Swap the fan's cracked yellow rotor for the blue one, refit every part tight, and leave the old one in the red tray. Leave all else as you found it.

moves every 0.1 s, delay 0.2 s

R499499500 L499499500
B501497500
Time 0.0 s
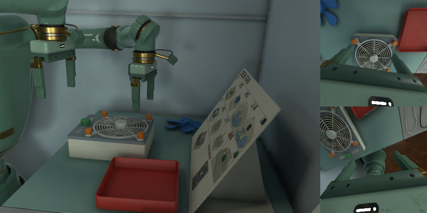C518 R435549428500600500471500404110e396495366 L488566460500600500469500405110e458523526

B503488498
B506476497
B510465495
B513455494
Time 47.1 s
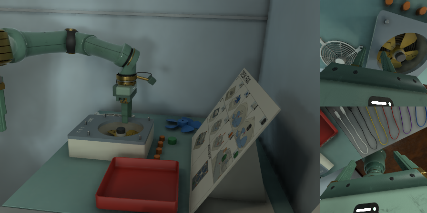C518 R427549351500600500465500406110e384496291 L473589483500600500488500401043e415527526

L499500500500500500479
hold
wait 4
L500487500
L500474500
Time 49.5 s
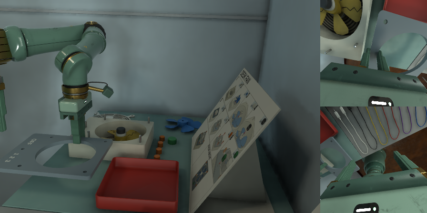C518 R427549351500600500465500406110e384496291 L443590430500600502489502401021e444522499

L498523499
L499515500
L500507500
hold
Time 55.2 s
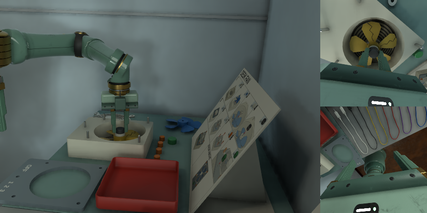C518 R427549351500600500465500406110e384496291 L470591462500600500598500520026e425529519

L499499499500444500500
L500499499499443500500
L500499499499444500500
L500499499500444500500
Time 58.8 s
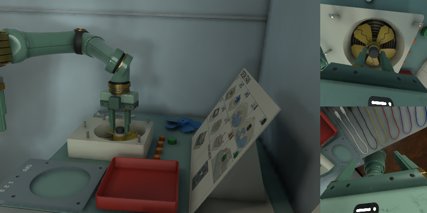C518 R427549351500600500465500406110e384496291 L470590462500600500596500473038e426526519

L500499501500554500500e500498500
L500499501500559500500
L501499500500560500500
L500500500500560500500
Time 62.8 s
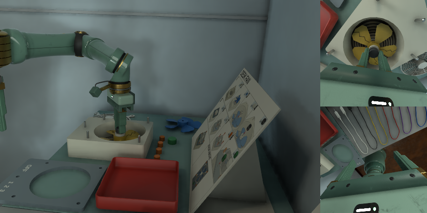C518 R427549351500600500465500406110e384496291 L470590462500600500426500567026e426528519

L502499499500440500500
L502499499500440499500
L502499500500440499500
L502499500500440500500
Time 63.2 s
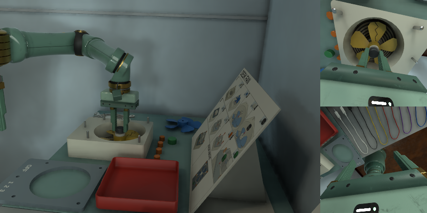C518 R426549351500600500465500406110e384495291 L470590462500600500400500497026e426527519

L502499500500440499500
L502499500500440499500e500495501
L502499500500440499500
L501499501500440499500
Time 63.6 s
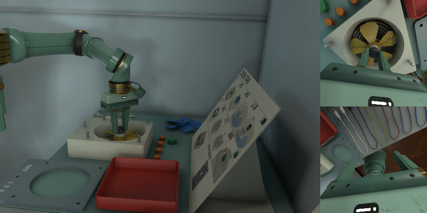C518 R427549351500600500465500406110e384496291 L470590462499600500439500421026e426527519

L501499501500439499500
L501499501500439499500
L501499501500440499500
L500499501500441500500
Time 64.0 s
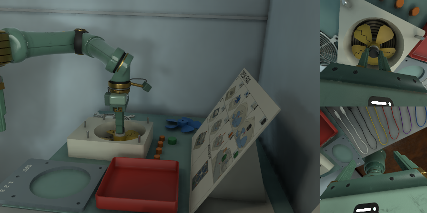C518 R427549351500600500465500406110e384496291 L470590462499600500524500403026e426526519

L500499501500440500500
L500499500500440499500
L500499500500453499500e500496500
L500500501500477500500
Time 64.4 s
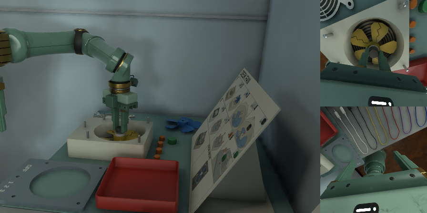C518 R427549351500600500465500406110e384496291 L470590462500600500590500456026e426526519

hold
L499500501
L499500501500500500500
hold
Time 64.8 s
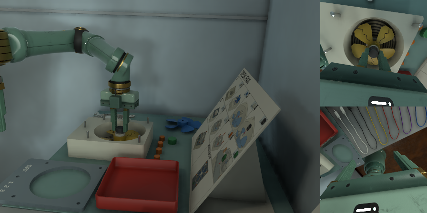C518 R427549351500600500465500406110e384496291 L470590462500600500597500475026e426525519

hold
L499500501500500500512
hold
hold
hold
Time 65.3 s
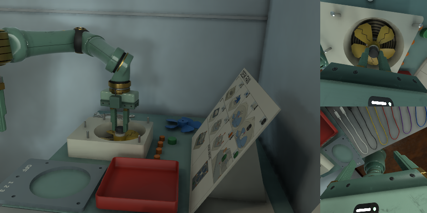C518 R427549351500600500465500406110e384496291 L470590462500600500597500476038e425525519

L500499500500514500500
L500499500500537500500
L500499500500554500500
L500499500500559499500
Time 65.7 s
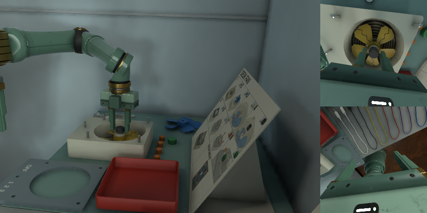C518 R427549351500600500465500406110e384496291 L470590462500600500592500462038e426525519

L500500500500560499500
L501500500500560500500
L501499500501560500500
L500499500501560500500
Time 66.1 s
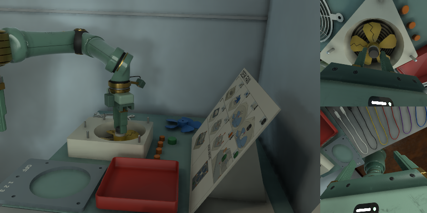C518 R427549351500600500465500406110e384496291 L470590462500600500531499405038e426526519

L500500500500560500500e501497500
L500500500500560500500
L500499499500560500500
L499499499500559500500
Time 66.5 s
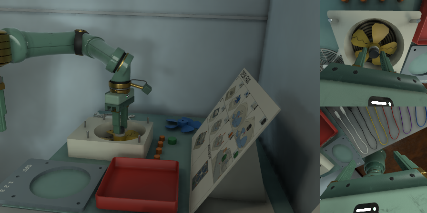C518 R427549351500600500465500406110e384496291 L470590462500600500446500416038e426526519

L499499499500560500500
L499500500500560500500
L500500499500560500500
L500499500500560500500
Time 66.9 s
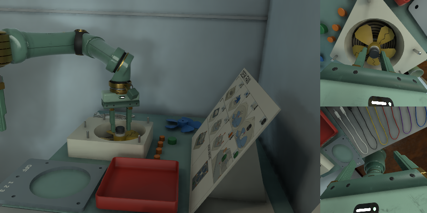C518 R427549351500600500465500406110e384496291 L470589461500600500401500488038e426527519

L499499500500560500500
L499499500500560500500
L498500500500560499500
L498500500500560499500
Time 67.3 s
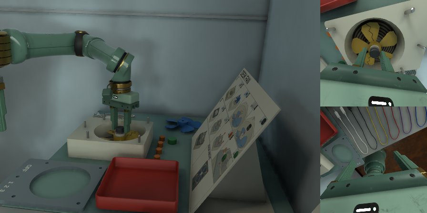C518 R427549351500600500465500406110e384496291 L470589461499600500436500577038e426528519

L499499500500560500500e500498500
L499499500500560500500
L499499500500559500500
L499500501500560500500
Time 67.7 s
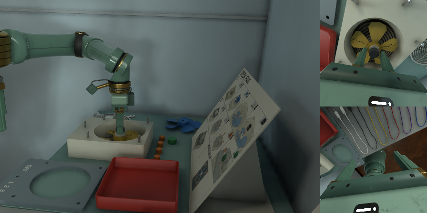C518 R427549351500600500465500406110e384496291 L470589461500600500508500600038e426528519

L500500501500560500500
L500500501500560500500
L499499501500547500461
L499499500500523500500
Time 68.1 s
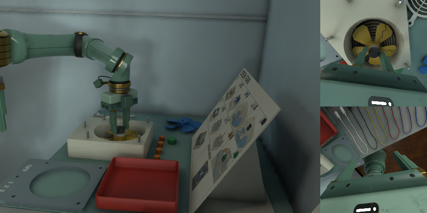C518 R427549351500600500465500406110e384496291 L470590461500600500583500556038e426529519

hold
hold
L499499500500487500500
L499499500500463500500
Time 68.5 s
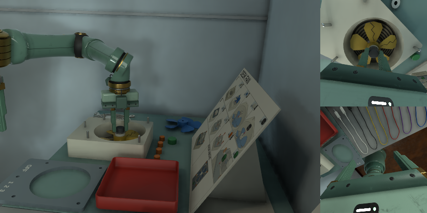C518 R427549351500600500465500406110e384496291 L470590462500600500596500528027e425529519

L499499499500446500500
L500499499500440500500e501495500
L500499499500440500500
L500499499500440499500
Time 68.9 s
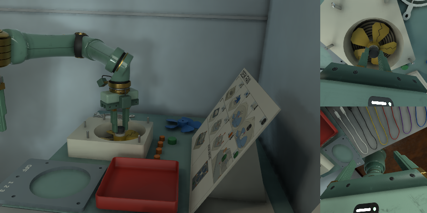C518 R427549351500600500465500406110e384496291 L470590462500600500566500575027e426529519

L500499499500441499500
L501499499500440500500
L501499499500440500500
L501499499500440499500
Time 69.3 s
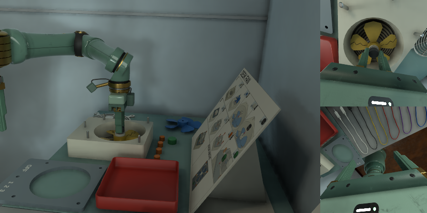C518 R427549351500600500465500406110e384496291 L470589462500600500484500599027e426528519

L501499499500440500500
L502499499500440500500
L502499499500440499500e501497499
L502499500500440500500
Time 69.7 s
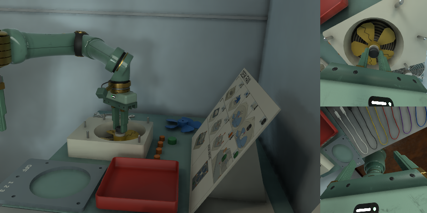C518 R427549351500600500465500406110e384496291 L470589462500600500413500549027e426528519

L502499500500439500500
L502499500500440499500
L502499500500440500500
L501499501500440500500
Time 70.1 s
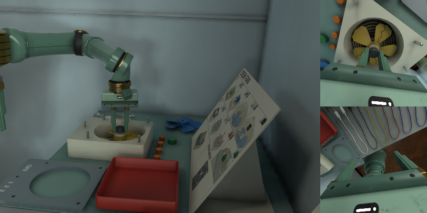C518 R427549351500600500465500406110e384496291 L470589462500600500407500464027e426527519

L501499501500439499500e500496500
L501499501500440499500
L501499501500440500500
L500499501500440500500
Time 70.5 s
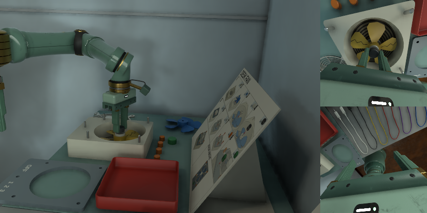C518 R427549351500600500465500406110e384496291 L470589462500600500469500405027e426526519

L500499501500440499500
L500499501501440500500
L500499501500440500500
L499499500500440500500e500494501
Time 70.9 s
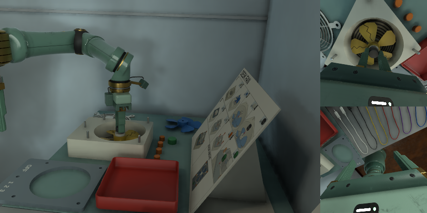C518 R427549351500600500465500406110e384496291 L470589462500600500554500416027e426526519

L499500500501453500500
L499500500500477500500
L499500500500494500500
hold
